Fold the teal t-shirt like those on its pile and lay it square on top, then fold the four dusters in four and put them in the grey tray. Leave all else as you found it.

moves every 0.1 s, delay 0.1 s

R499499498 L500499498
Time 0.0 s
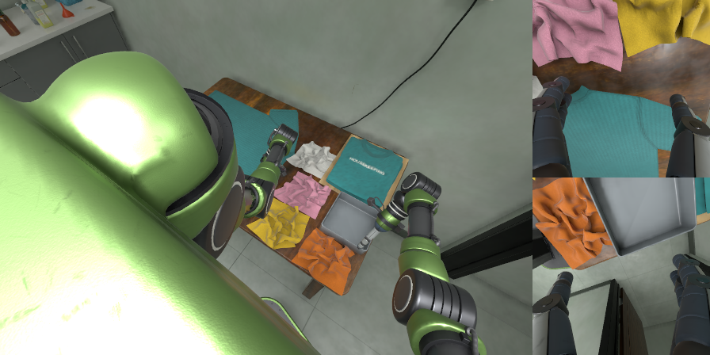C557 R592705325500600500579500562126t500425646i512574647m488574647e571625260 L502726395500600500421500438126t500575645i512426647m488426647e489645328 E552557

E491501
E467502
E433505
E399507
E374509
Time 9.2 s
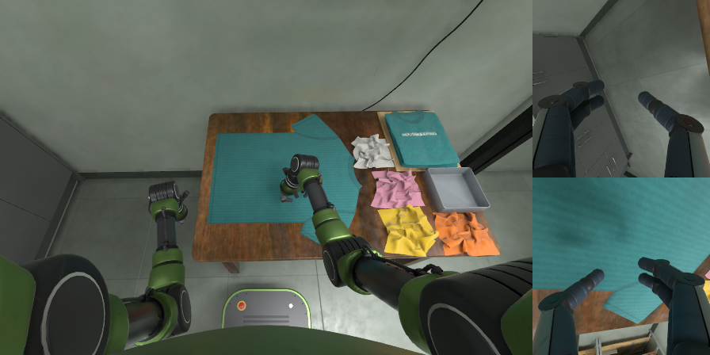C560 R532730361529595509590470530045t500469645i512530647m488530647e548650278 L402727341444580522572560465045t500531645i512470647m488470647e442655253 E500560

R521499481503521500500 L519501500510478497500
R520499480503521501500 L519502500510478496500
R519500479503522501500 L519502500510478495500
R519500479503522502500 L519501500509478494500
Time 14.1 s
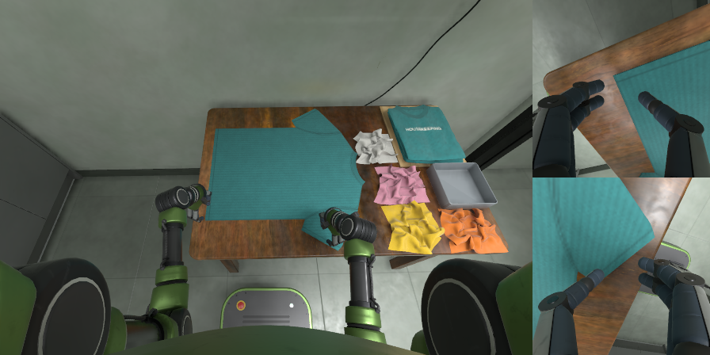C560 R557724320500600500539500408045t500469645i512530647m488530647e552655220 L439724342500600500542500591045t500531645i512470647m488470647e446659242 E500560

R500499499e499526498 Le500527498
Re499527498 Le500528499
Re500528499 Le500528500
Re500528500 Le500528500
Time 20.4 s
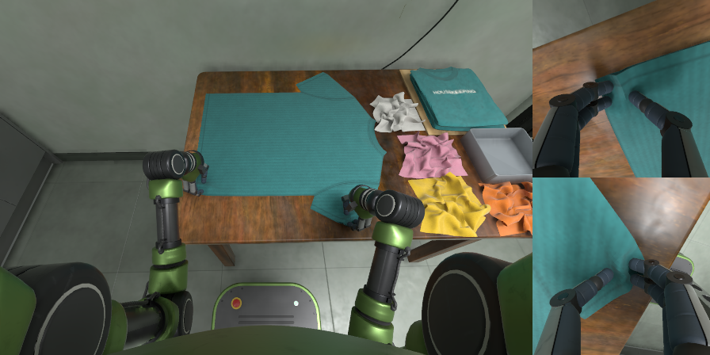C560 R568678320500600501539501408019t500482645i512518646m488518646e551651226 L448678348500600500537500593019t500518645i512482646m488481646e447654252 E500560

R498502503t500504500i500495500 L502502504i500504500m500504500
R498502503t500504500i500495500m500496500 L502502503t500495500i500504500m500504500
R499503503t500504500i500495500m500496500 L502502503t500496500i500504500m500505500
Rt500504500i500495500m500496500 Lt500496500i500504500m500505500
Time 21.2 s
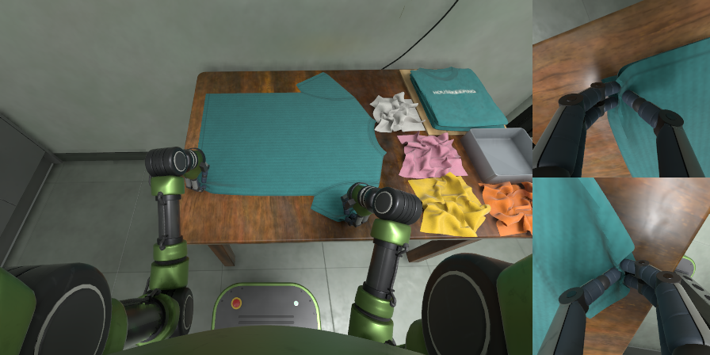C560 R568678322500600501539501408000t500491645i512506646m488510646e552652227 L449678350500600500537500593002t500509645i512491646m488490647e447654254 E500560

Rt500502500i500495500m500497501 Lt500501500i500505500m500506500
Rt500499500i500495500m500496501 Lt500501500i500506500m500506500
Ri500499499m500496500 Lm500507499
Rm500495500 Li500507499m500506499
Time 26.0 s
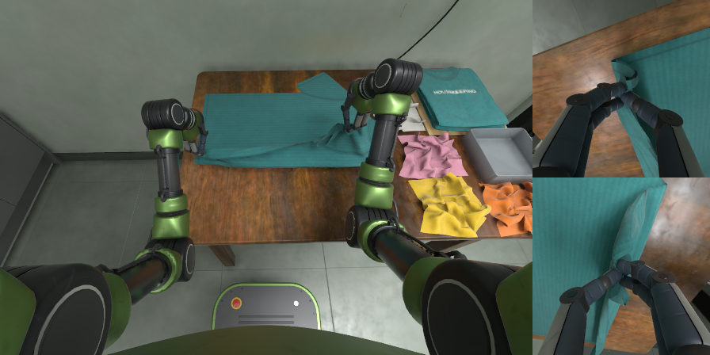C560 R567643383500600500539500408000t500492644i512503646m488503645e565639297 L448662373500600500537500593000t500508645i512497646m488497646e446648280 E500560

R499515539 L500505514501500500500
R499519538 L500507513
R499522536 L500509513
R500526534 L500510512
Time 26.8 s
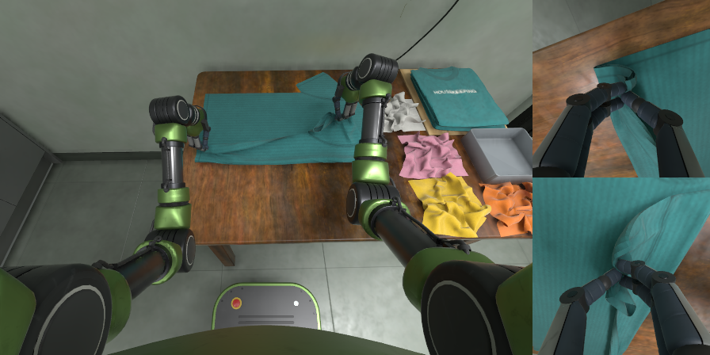C560 R567659407500600500539500408000t500492644i512503646m488503645e565630309 L448668381500600500537500593000t500508645i512497646m488497646e446646285 E500560

R500533518 L499513506
R500530514 L500513505
R500527511 L500511504
R500525508 L500510503
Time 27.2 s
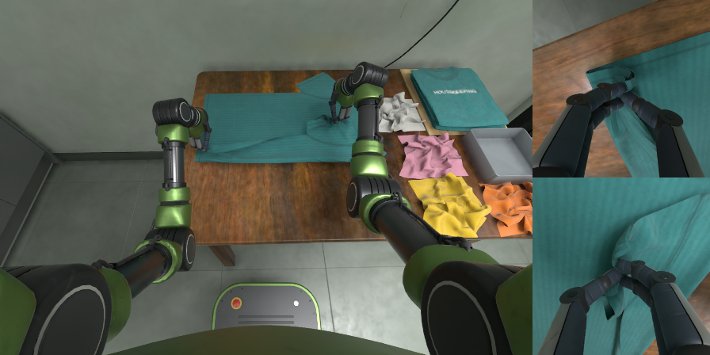C560 R567668412500600500539500408000t500492644i512503646m488503645e565628311 L448672383500600500537500593000t500508645i512497646m488497646e446646285 E500560

R500521505 L500508502
R500514503
R500507501 L500503499
L500501499
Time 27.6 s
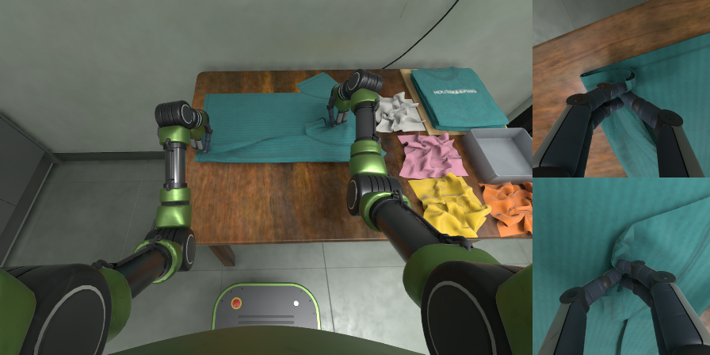C560 R567675414500600500539500408000t500492644i512503646m488503645e565627312 L448675384500600500537500593000t500508645i512497646m488497646e446646285 E500560

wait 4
Rt500524485i500481489m500482490 L500500500t500474485i500519490m500520489
R500500500t500511493i500494495m500494496 Lt500487492i500506495m500507494
R500501501t500492500i500512500m500512500 L500500501t500506499i500488500m500488499
Rt500483501i500520501m500517501 L500501501t500516501i500479501m500479501
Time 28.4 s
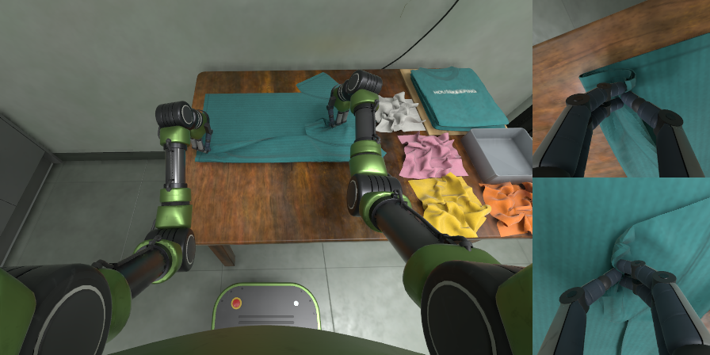C560 R567675415500600500539500408000t500492643i512504645m488504645e565627312 L448675384500600500537500593000t500508643i512495645m488495645e446646285 E500560

R500501502t500480503i500523502m500522502 L500501502t500519502i500478502m500478501
Rt500486502i500515501 L500501502t500514502i500485501m500485501
R500500504501500500500t500495501i500506501m500508501 L499500504t500505500i500494500m500494500
R500499506502500501500i500501500m500502500 L499500507t500501500i500499500m500499500
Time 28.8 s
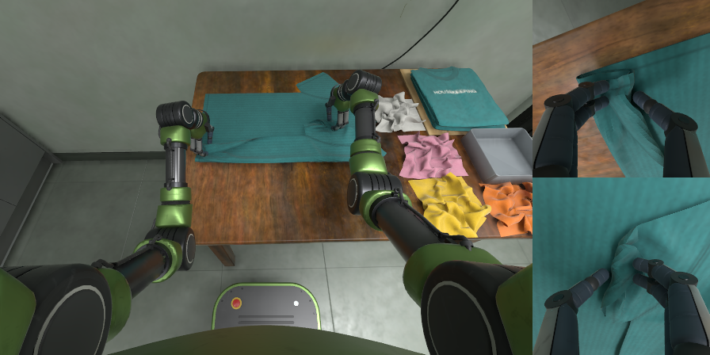C560 R567676415500600500539500408033t500474646i512524647m488524647e565627313 L448676385500600500537500593033t500525645i512475647m488476646e446645286 E500560

R500499510503500502500t500501500 L498499511i500501500
R500499513504500502500m500499500 L498499514
R501500517506500502500 L497499517
R501499520507500502500 L497499520
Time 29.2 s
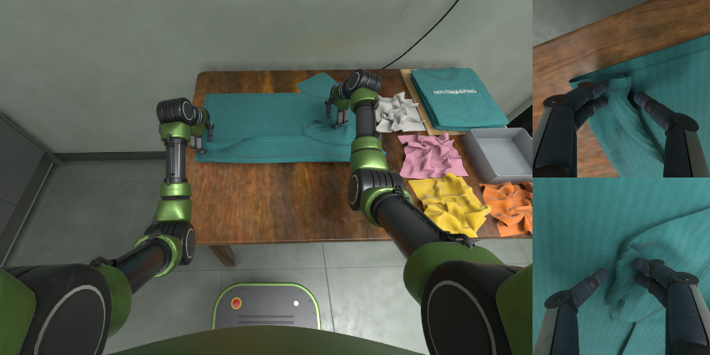C560 R567676419498600503539504408033t500475646i512524647m488524647e566625314 L448676389500600500537500593033t500525645i512476646m488476646e446644288 E500560

R501499520507500503500 L497499521
R501499520507500503500 L497499521
R501499519507500503500 L497499521
R501499517506500502500 L497499520
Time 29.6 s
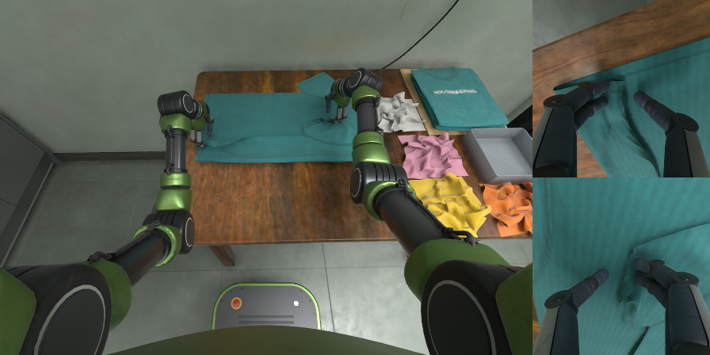C560 R567676426495599511539512409033t500475646i512524647m488524647e566622317 L447676395500600500537500593033t500525645i512476646m488476646e445641294 E500560

R501499514506500502500 L498499518
R500499513505500502500 L498499516
R500499510504500502500 L499499515
R500498508504500502500 L499498514
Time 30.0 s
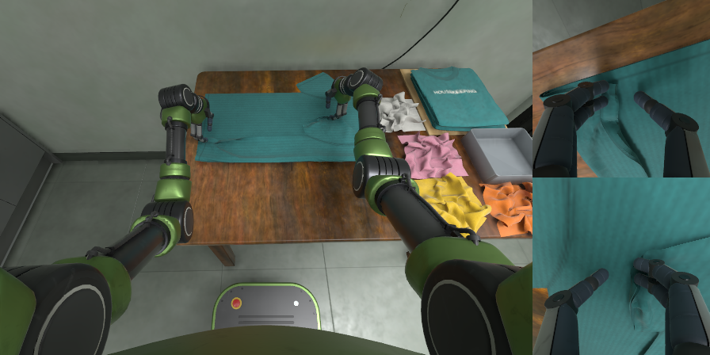C560 R567676431493598516538518409033t500475646i512524647m488524647e567619319 L446676401500600500537500593033t500525645i512476646m488476646e445637299 E500560

R500495506504500501500 L500495512
R500492504503500501500 L500491512
R499487503503500501500 L500487510
R499482503503500501500 L500483510
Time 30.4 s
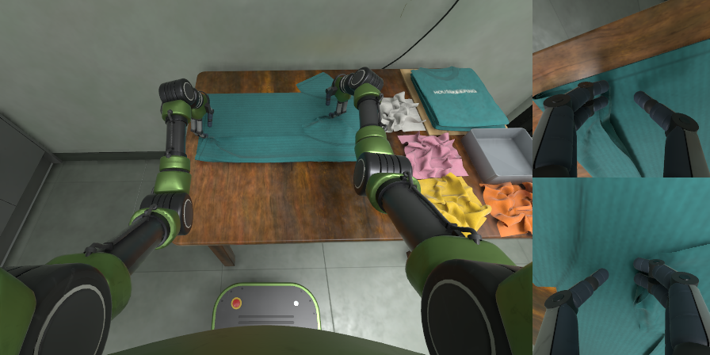C560 R568676431492598520537522410032t500475646i512524647m488524647e567620318 L446676406500600500538500592033t500525645i512476646m488476646e443636304 E500560

R499479502 L500480508
R500477502502500501500 L500478507
R500478501 L500477506
R500479500 L500479504
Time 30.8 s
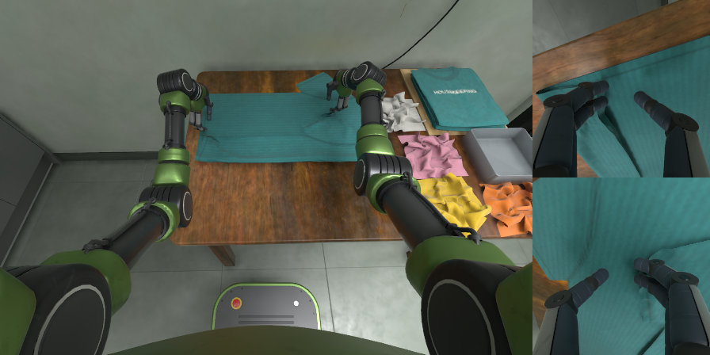C560 R568671432491597522537524410032t500475646i512524647m488524647e567620318 L446671408500600500538500593033t500525645i512476646m488476646e443634306 E500560

R500482499 L500482503
R500485499 L500485502
hold
hold
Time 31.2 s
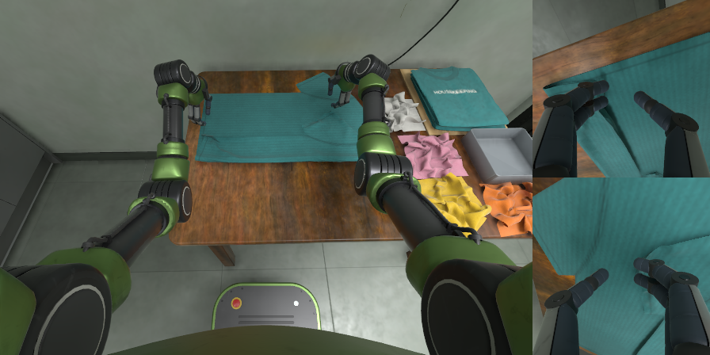C560 R568666433491597523537525410032t500475646i512524647m488524647e567620318 L446665409500600501538500592033t500525645i512476646m488476646e443632309 E500560

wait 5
R499498498
hold
hold
hold
hold
L499499498 B500499500
R498499498 L497499497 B501498500
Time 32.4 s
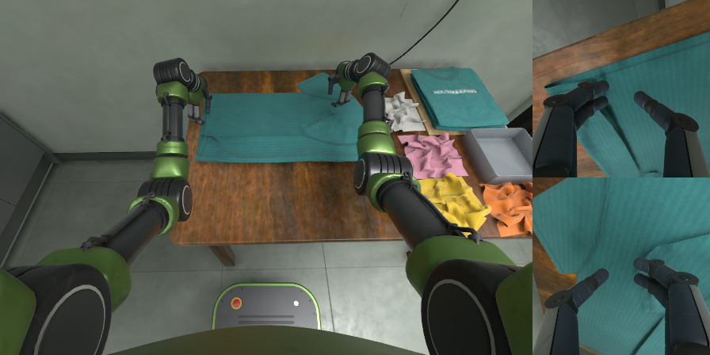C560 R568665433491597523537525410032t500475646i512524647m488524647e567620318 L446665410500600500538500592033t500525645i512476646m488476646e443632309 E500560

R497499496 L496499496 B502497500
R495499495 L495499495 B504495500
R493499494 L493499495 B505494500
R491499493 L492499494 B505492501
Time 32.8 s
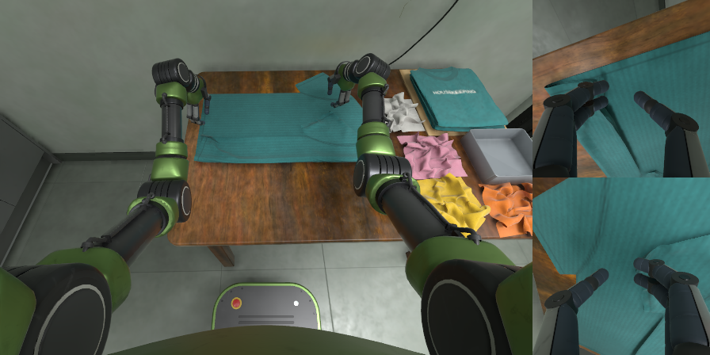C560 R567665432491597523537524410032t500475646i512524647m488524647e567621318 L446665409500600501538500592033t500525645i512476646m488476646e443632309 E500560

R490500491 L491499493 B506492501
R489499490 L489499490 B507490501
R488499489 L488499490 B508490500
R487499489 L486499490 B508488500
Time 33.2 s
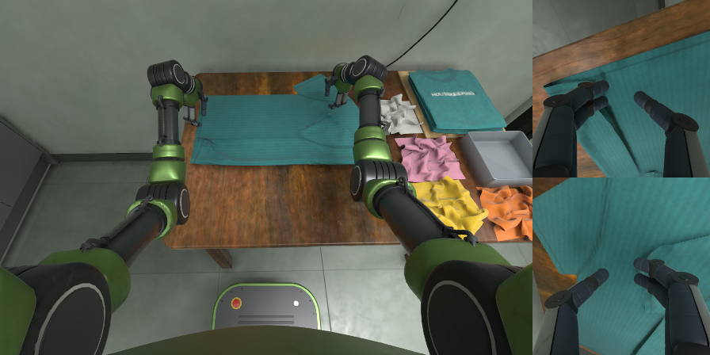C561 R560668429490597523538525411032t500475646i512524647m488524647e563627315 L439668404500600501537500593033t500525645i512476646m488476646e440637305 E500560

R486499488500501500500 L485499489 B508488500
R484498487 L484499488 B509487501
R483499486 L484499487 B509486501
R483499486 L483499487500501500500 B510486501
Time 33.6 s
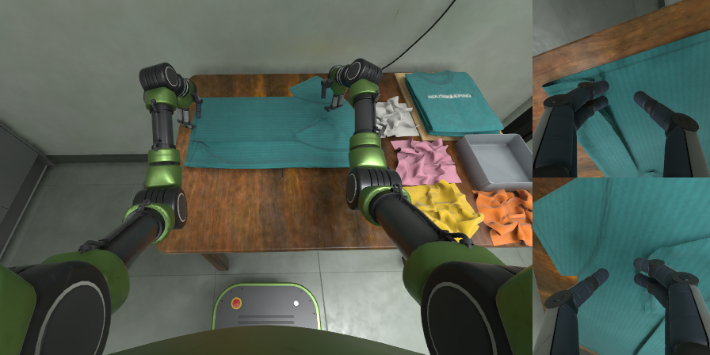C560 R557664427491597523537525410032t500475646i512524647m488524647e562628313 L435664403500600501537500593033t500525645i512476646m488476646e439635305 E500560

R484500486 L483499487 B510486501
R483499486 L483499487 B510486501
R482499486 L482500487 B510485501
R483499486 L482499487 B510486501
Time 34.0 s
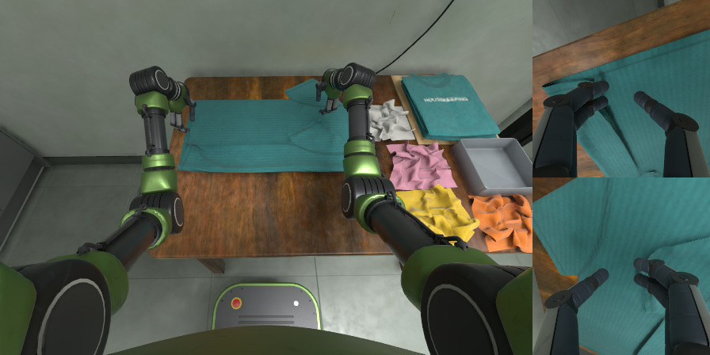C560 R549665426491597523537525411032t500475646i512524647m488524647e557632312 L428665401500600501537499593033t500525645i512476646m488476646e435637304 E500560

R483499486 L483499487 B509486500
R483500487 L483499487 B509487500
R484499487 L484500487 B509487501
R485499488 L485499488 B509488501
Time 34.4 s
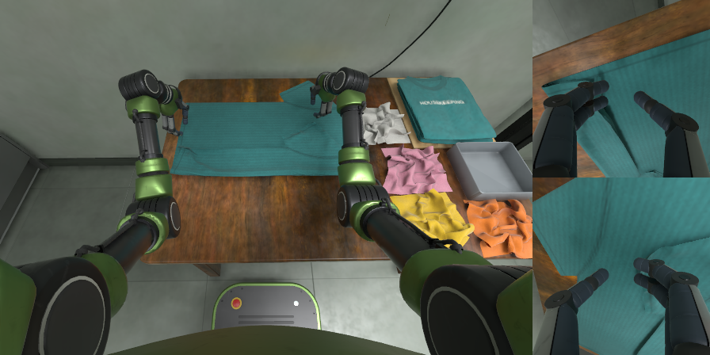C560 R549666418491597523537525410032t500475646i512524647m488524647e560636305 L428665395500600501538499592033t500525645i512476646m488476646e438640299 E500560

R486499489 L486500490 B507489500
R487499490 L487499490 B507490500
R489499490 L489499491 B506491501
R490499491 L489499491 B506492501
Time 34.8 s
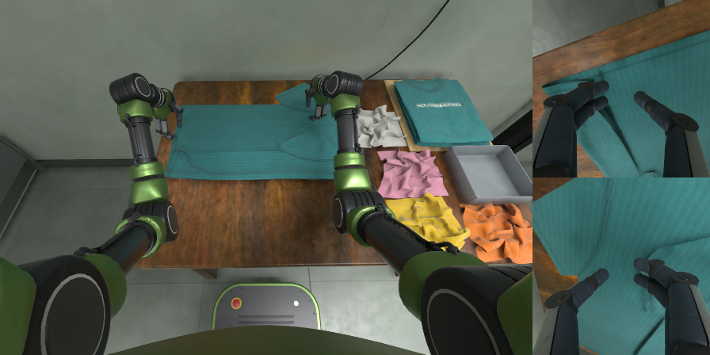C560 R536663418490597523538525411032t500475646i512524647m488524647e550634305 L414663393500600501537500593033t500525645i512476646m488476646e428638298 E500560

R491499492 L491499493 B505493500
R492499493 L493499494 B504494500
R494500495 L495499496 B503495500
R496499496 L496499496
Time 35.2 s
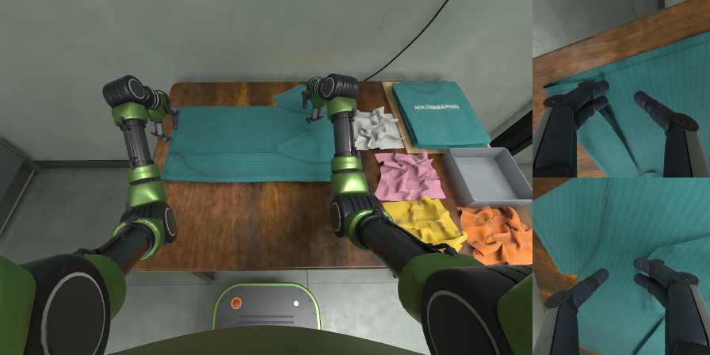C560 R537662414491597523537525410032t500475646i512524647m488524647e552635302 L415662391500600500538500593033t500525645i512476646m488476646e430637296 E500560

R498499497
R499499496 L499499496 B500500500
R500499495 L499499495 B502500500
R501499494 L500499494 B503500500
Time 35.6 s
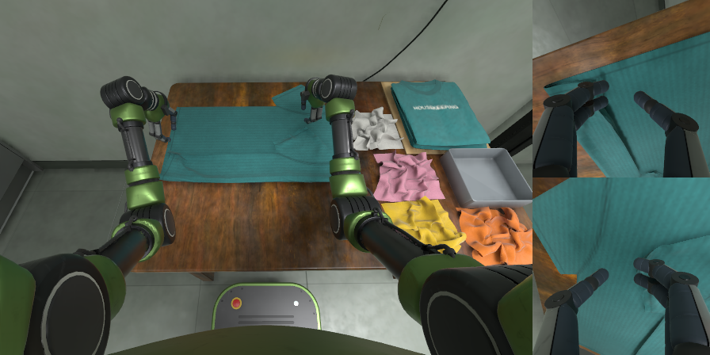C561 R539664409491597523537525410032t500475646i512524647m488524647e554638297 L417664386500600501538500593033t500525645i512476646m488476646e432641292 E500560

R501500494 L501499494 B505500500
R500500493 L501500492 B506499500
R500499490 L500499490 B508499500
R500499488 L500500488 B509500500
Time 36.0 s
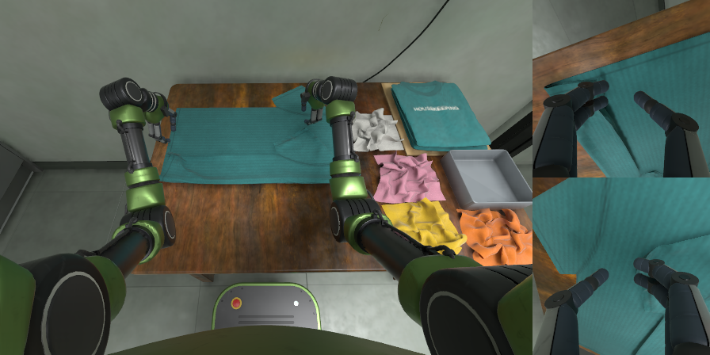C560 R534665409491597523536525410032t500475646i512524647m488524647e548640297 L412665387500600501539500592033t500525645i512476646m488476646e427642293 E500560

R500499486 L500499487 B510500500
R499499485 L500500485 B511500500
R499499484 L500499484 B512500500
R500500482 L500499482 B514500500
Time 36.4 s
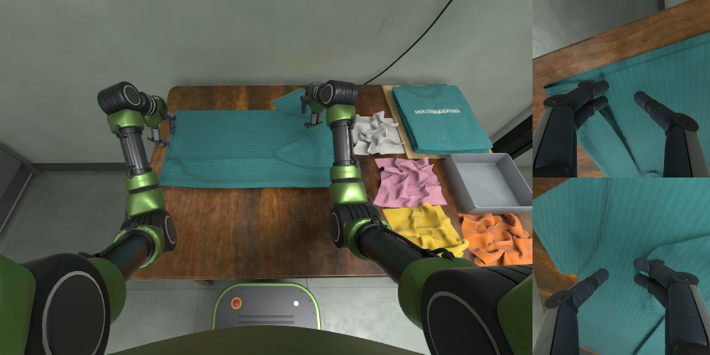C559 R539660414491597523537525410032t500475646i512524647m488524647e555637303 L417660391500600501538500592033t500525645i512476646m488476646e433639299 E500560

R500500481 L500499481 B515499500
R500500480 L500500479 B516499500
R500500479 L500499479 B516500500
R500498478 L500499478 B516500500
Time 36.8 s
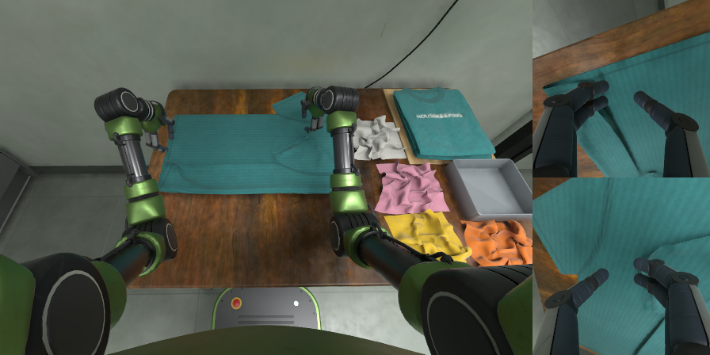C561 R537665401491597523537525411032t500475646i512524647m488524647e553644291 L415664378500600501537499593033t500525645i512476646m488476646e432645286 E500560

R499499477 L499499477 B517499500
R500499476 L499499476 B517499500
R500500476500501500500 L500499476 B518500500
R500500476 L500499476 B517500500
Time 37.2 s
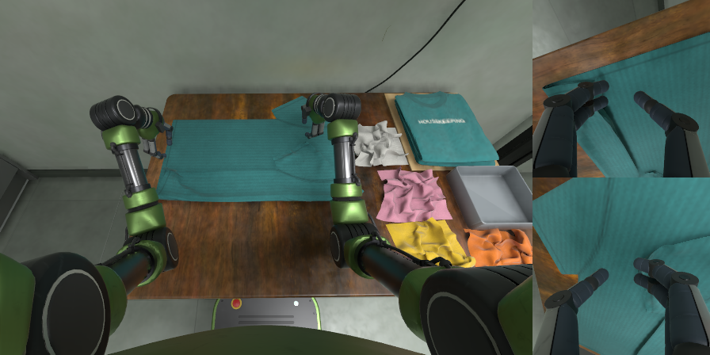C560 R534661393491597523537525410032t500475646i512524647m488524647e550644284 L412661371500600501538499592033t500525645i512476646m488476646e430645281 E500560

R499499476 L500500476 B518499500
R499499476 L500499476 B517499500
R500499476 L500499477 B517500500
R500500477 L500499477 B517500500
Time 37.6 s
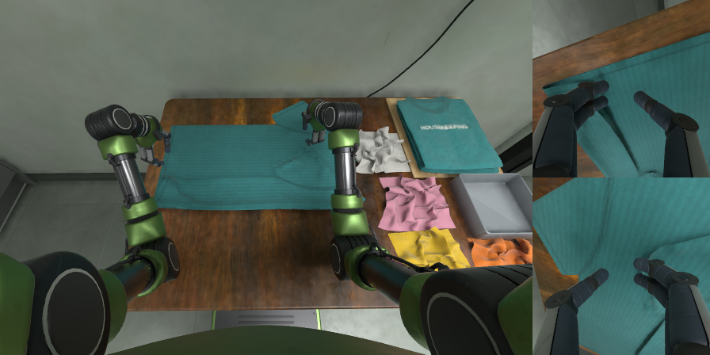C560 R537663388491597523537525411032t500475646i512524647m488524647e555648280 L415663364500600501537499593033t500525645i512476646m488476646e435648276 E500560

R500499478 L499499478 B517499500
R500500479 L499500479 B516499500
R500500480 L500499480 B514500500
R500499480 L500499480 B513500500
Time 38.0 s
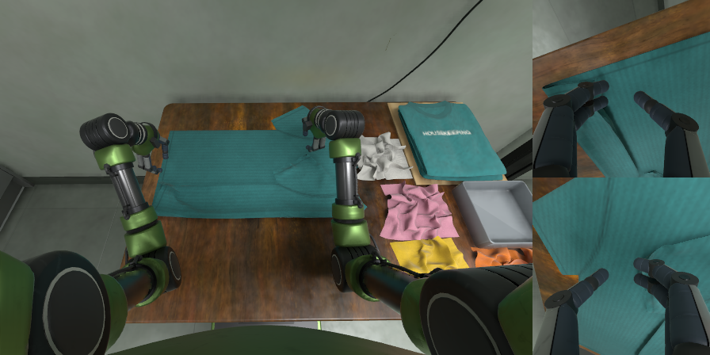C560 R536664381491597523536525410032t500475646i512524647m488524647e554651274 L415664358500600501538499593033t500525645i512476646m488476646e435651271 E500560

R499499481 L500499481 B513500500
R500499483 L500499483 B512499500
R500500486 L500500485 B511499500
R501500487 L500500487 B509499500
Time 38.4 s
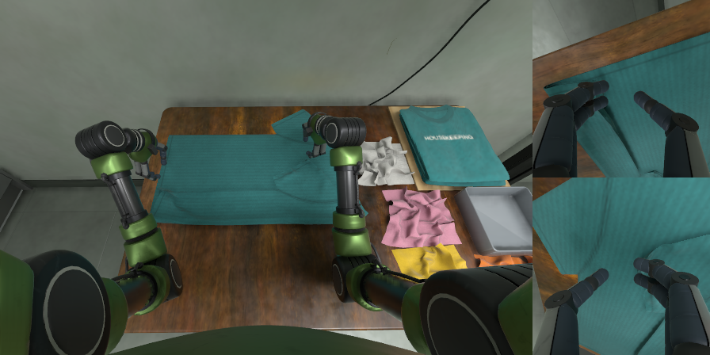C560 R537663375491597523536525410032t500475646i512524647m488524647e554652269 L415663352500600501538499593033t500525645i512476646m488476646e437652267 E500560

R500499488 L500499488 B508500500
R500499489 L500499490 B506500500
R499499491 L500499491 B505500500
R500499494 L500499494 B503500500
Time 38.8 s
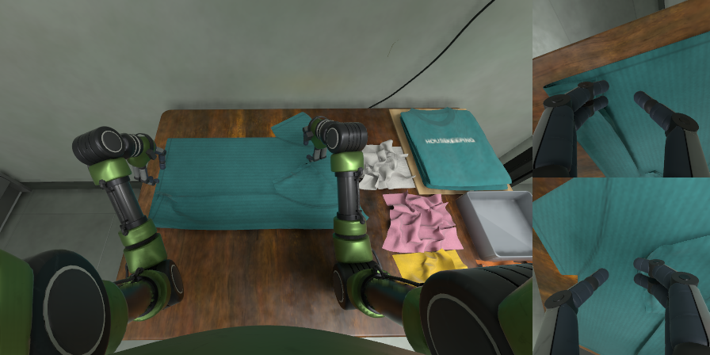C560 R535663373491597523536525410032t500475646i512524647m488524647e553652267 L414663350500600501538500593033t500525645i512476646m488476646e436652266 E500560

R500499496 B502500500
L500499497
hold
hold
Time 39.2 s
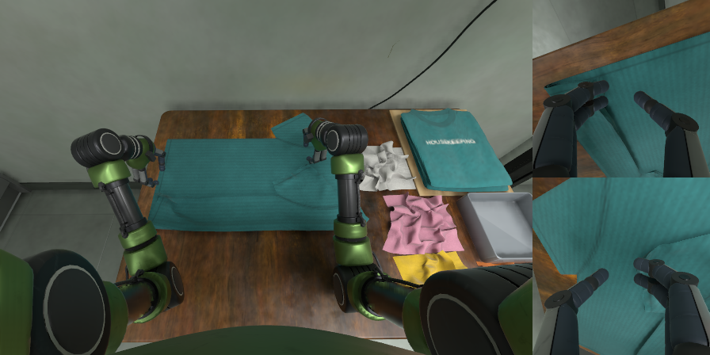C560 R536663371491597523536525410032t500475646i512524647m488524647e553652266 L414662349500600501538500593033t500525645i512476646m488476646e437652265 E500560

hold
hold
R501499506t500502500i500499500m500499500 L500499505t500499500
R501499514499500500500t500506498i500496499m500496499 L500499510t500495498i500504499m500504499
R501499522498499499500t500503499i500498499m500498499 L500500517t500498500i500502500m500502500
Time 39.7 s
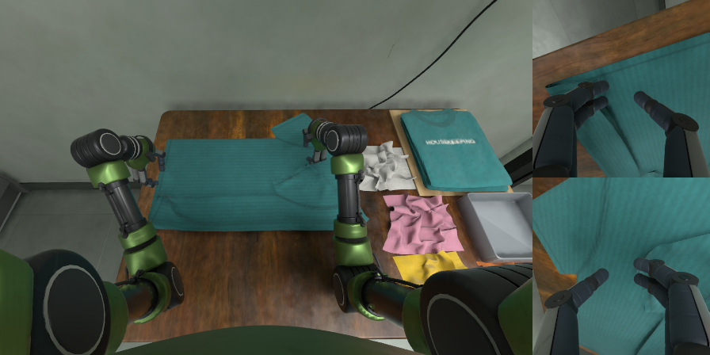C560 R535663372491597523536525410032t500475646i512524647m488524647e553652266 L414662349500600500538500593033t500525645i512476646m488476646e437652265 E500560

R502500529497499499500t500506498i500495499m500495499 L499500522t500495499i500504499m500504499
R502501534497499498500t500498501i500500501m500500501 L499501527t500501501i500500501m500500501
R503501538497499498500t500498501m500501501 L499501530t500496499i500503499m500503499
R502502542496499498500 L499502533500500500500t500502501i500499501m500499501
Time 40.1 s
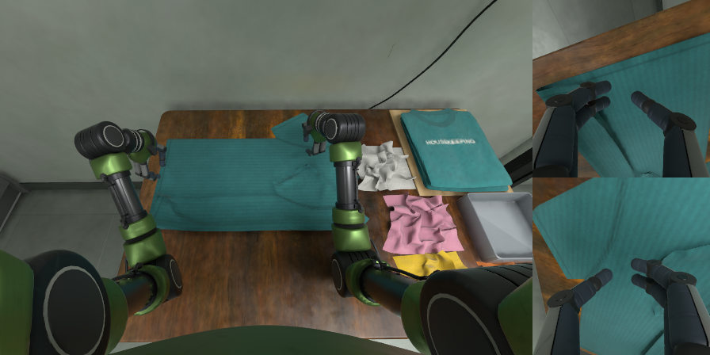C560 R536663381492598520537521410025t500479645i512521646m488521646e553649278 L413663356500600500538500593026t500522645i512479646m488478646e435650272 E500560

R502502545496499498500 L499502536
R502503547495499498500 L499503537m500499501
R503504547495499498500 L499505537500500500500
R503505545495499498500 L499506535
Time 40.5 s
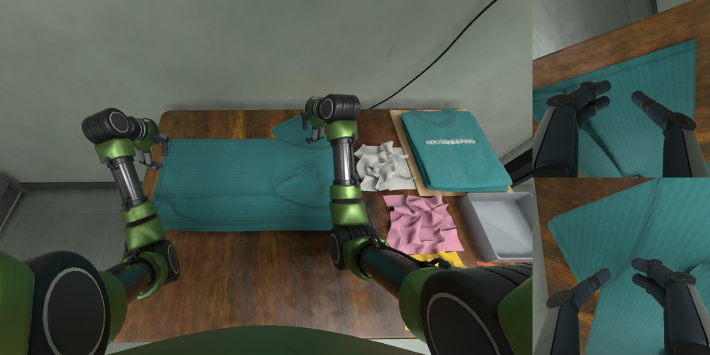C560 R537664395494599514539516409028t500477645i512522647m488522647e552642293 L413664367500600500538500593028t500523645i512478647m488478647e432647280 E500560

R502506542496499498500 L499506534500501501500
R501506539496499498500 L499507531
R501507535496500498500 L500507529
R501508532496500498500 L500508527499500500500
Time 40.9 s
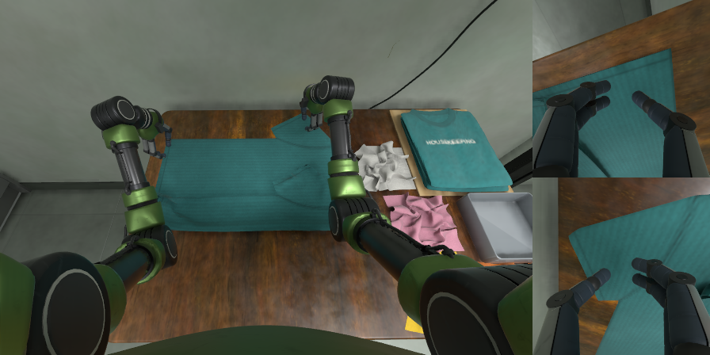C560 R537666409496600509540509409028t500477645i512522647m488522647e551633305 L413666378499600499539501592028t500523646i512478647m488478647e431644287 E500560

R501509528496500498500 L500508525
R501509525496500498500 L500509523
R501509523496500498500 L500510520
R500511520495500498500 L500512518500500501500
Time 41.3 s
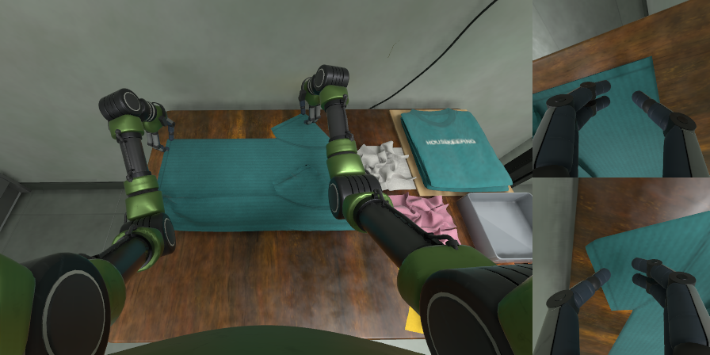C560 R538670418498600503540504409028t500477645i512522647m488522647e551624315 L413669386500600498539502592028t500523646i512478647m488478647e430641293 E500560

R500513517495500498500 L501514516
R500514513496500498500 L501514513
R500514509 L501514509
R501513504499500499500 L500513504500500500500
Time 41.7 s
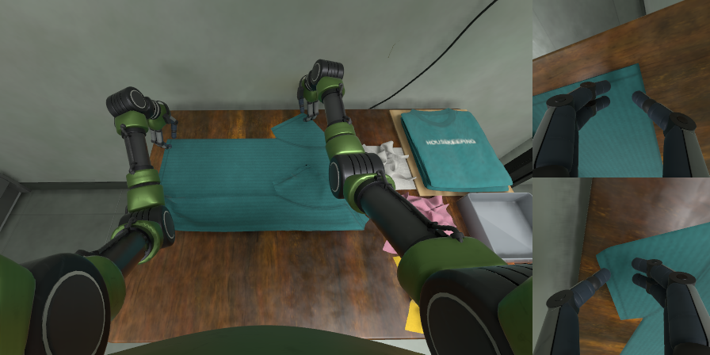C560 R537673423500600498540498408028t500477645i512522647m488522647e550617321 L413673391499600497539503592028t500523646i512478647m488478647e430639296 E500560

R501511501 L500511501
R501509499 L500510500
R500507499 L501508499
R500505499 L501505499
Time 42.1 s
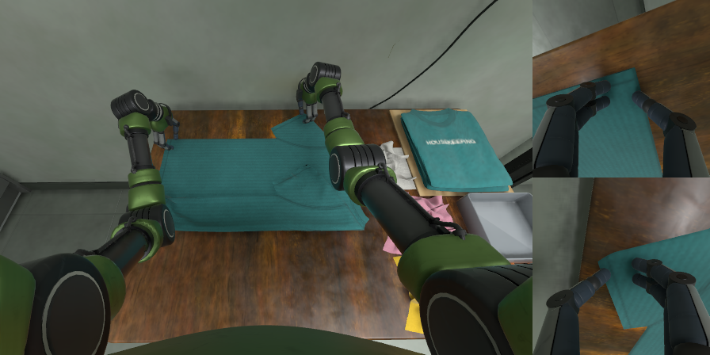C560 R538678424501600497540497409028t500477645i512522647m488522647e550614323 L412677392499600497539503592028t500523646i512478647m488478647e430639296 E500560

hold
hold
hold
R501502497t500503501i500495500m500496500 L500501498t500496500i500505500m500504500
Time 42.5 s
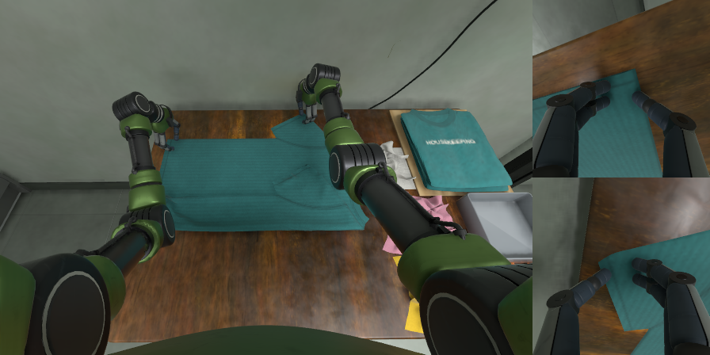C560 R537678425501600498540498408027t500478645i512522647m488522647e550614324 L413678393499600498539503592028t500523645i512478647m488478647e430639296 E500560

R502502495t500504501i500494500m500495500 L499501497t500495500m500505500
R502502494m500495500 L499501495i500506500m500505500
R503502493t500505500i500494500m500495500 L499501495t500495500i500506500m500505500
R503502493t500506500i500494500m500495500 L499501495t500495500i500505500m500505500
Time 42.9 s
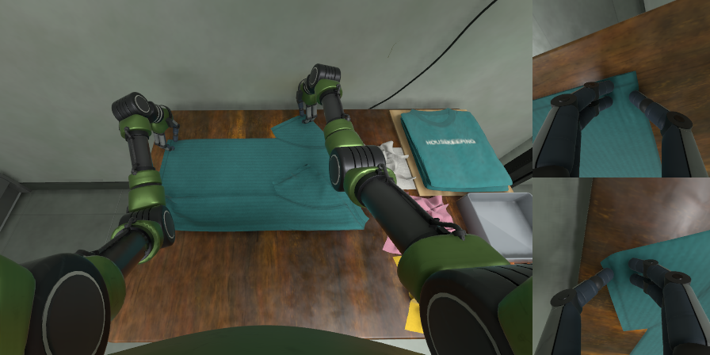C560 R538678424501600498540498408018t500482646i512517647m488517647e550615323 L412678392499600497539503592018t500518645i512484647m488483647e430639295 E500560

R503502493i500494500m500495500 L499501495t500495500i500505500m500505500
R503502493t500505500i500493499m500495500 L498501495t500495500i500505500m500505500
R503502494t500505500i500493499m500495500 L498501495t500495500i500505500m500505500
R502502494t500505500i500494500m500495500 L498501495t500495500i500505500m500505500
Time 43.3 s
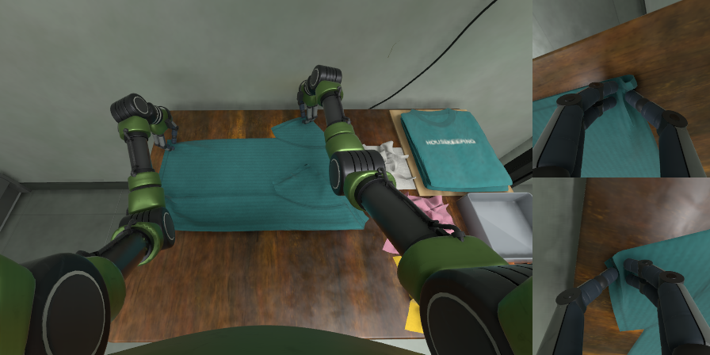C560 R538678423501600498540498408005t500488645i512509647m488511647e550617321 L412678391499600498539503592007t500513646i512489647m488488647e430640295 E500560

R502502494t500505500i500495500m500495500 L499501495t500495500i500505500m500505500
Rt500505500i500495500m500494500 L499501496t500495500i500505500m500505500
Rt500505500i500494500m500494500 Lt500494500i500505500m500505500
Rt500501499i500494499m500494499 Lt500494500i500505500m500506500
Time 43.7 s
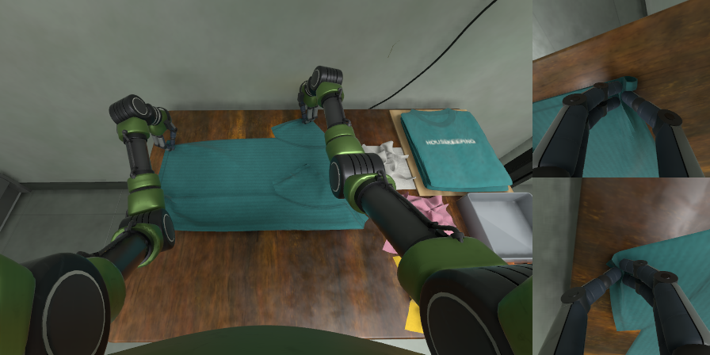C560 R539678422501600498540498408000t500491646i512506648m488508647e550618321 L411678390499600498539503592000t500509646i512493647m488493647e430640294 E500560

R501503497t500502499i500496499 Lt500494500i500506500m500506500
Rt500514494i500489495m500489495 L500502498t500496499i500502499m500503499
Rt500524487i500481490m500482490 Lt500485492i500511494m500512494
Rt500531480i500475485m500476486 Lt500474485i500520490m500521489
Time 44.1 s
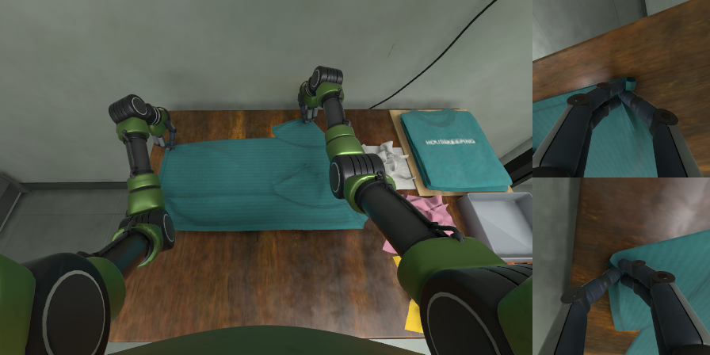C560 R539678422501600498540498408000t500492646i512504648m488505647e550618321 L411678390499600498539503592000t500507647i512495647m488494648e430640294 E500560

Lt500468479i500525486m500527485
Rt500530481i500476486 Lt500471481
Li500520488
Lm500526486
L500501499
R501498496 L500498499
R501494495 L500495498
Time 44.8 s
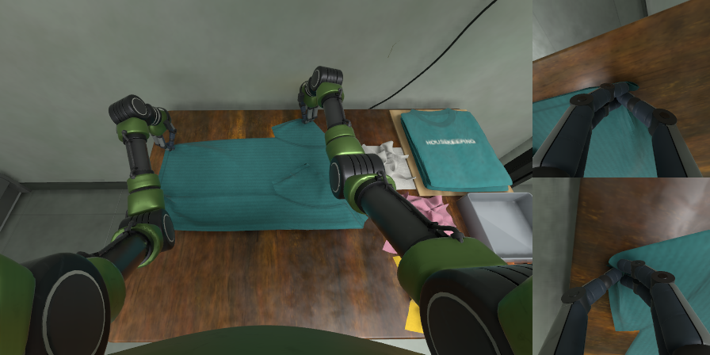C560 R539678422501600498540498408000t500492645i512503647m488505647e551619320 L411678389499600497539503592000t500503645i512501645m488494648e430640294 E500560

R500489493 L500493498
R500483491 L500491497
R500478488 L500491496501500500500
R500475485501499500500 L500491495
